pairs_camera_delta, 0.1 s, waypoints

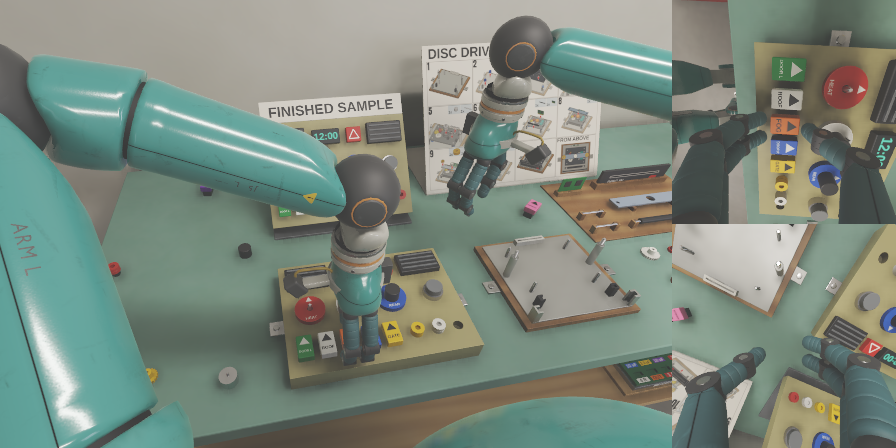R 227 -45 643, -1 74 67, -75 44 -50, 40, tips 0 -29 145, 12 28 146, -12 28 146. L 19 148 528, -3 76 64, -19 -64 75, 37, tips 0 28 145, 12 -27 147, -12 -27 146. Base. Camera 1319, 1 -74 -67

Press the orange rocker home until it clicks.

R: position x=+0 y=+0 z=+0 rotation rx=+0.3 ry=-0.2 rz=+0.1 grip=-1 thumb thumb_x=+0 thumb_y=+0 thumb_z=+0 index index_x=+0 index_y=-1 index_z=+0 middle middle_x=+0 middle_y=+0 middle_z=+0 | L: position x=+4 y=+7 z=-20 grip=+1 thumb thumb_x=+0 thumb_y=+1 thumb_z=+0 index index_x=+0 index_y=+0 index_z=+0 middle middle_x=+0 middle_y=+0 middle_z=+0 | base forward=+0 left=+0 turn_left=+0.0
